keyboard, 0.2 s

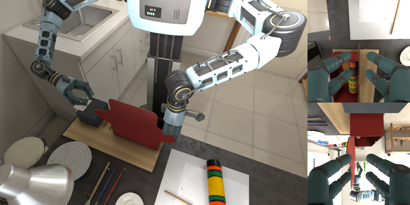R -271 586 509, 85 42 -33, 36 0 93, 24, tips 18 -19 131, 19 21 131, -19 21 131, -19 -20 131. L 95 554 338, 5 100 -2, -36 0 -93, 25, tips 19 21 131, 19 -20 131, -19 -21 131, -19 20 131. Base. Camera 785, 3 76 64, 100 -4 0

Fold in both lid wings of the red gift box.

R> d19 f12 s23 x9 thumb 0 5 0 index 0 -4 0 middle 0 -4 0 ring 0 4 0 L> a6 f17 w2 x7 thumb 0 -3 0 index 0 3 0 middle 0 3 0 ring 0 -3 0
